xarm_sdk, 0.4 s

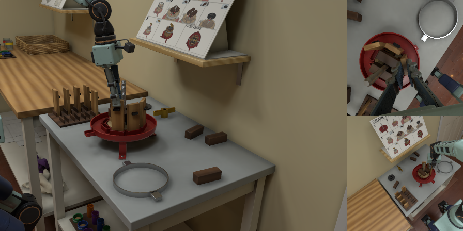R 435 -146 184, 13 -12 -98, -67 -74 0, 11. Base. Camera 19 -1106 550, 51 77 -37, 84 -54 5
arm.set_servo_cartesian([435.1, -145.7, 183.9, 179.9, -10.1, -42.1])
arm.set_gripper_position(67)
base.move(0.0, 0.0, 0.0)

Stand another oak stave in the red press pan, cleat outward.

arm.set_servo_cartesian([434.9, -145.8, 166.5, 179.9, -10.1, -42.1])
arm.set_gripper_position(0)
base.move(-0.1, -0.1, 0.0)
